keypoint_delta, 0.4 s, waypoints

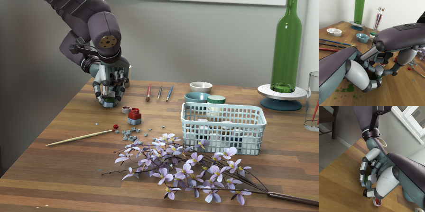R -130 443 1483, 1 100 7, 13 -7 99, 10, tips 20 24 121, 16 60 123, 7 37 66, -9 37 57, -23 35 52. L -124 458 1488, 11 63 -77, -99 0 -14, 13, tips 21 -15 139, 15 -49 142, 7 -37 66, -9 -36 58, -23 -36 52. Camera 473, 1 30 95, 100 -4 0

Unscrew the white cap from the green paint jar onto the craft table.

R502500500500500510490501491t495504500i502493496m500500500r500500500l500500500 L500501500512499502486499498t497469492i506531482m500501501r500500500l500500500
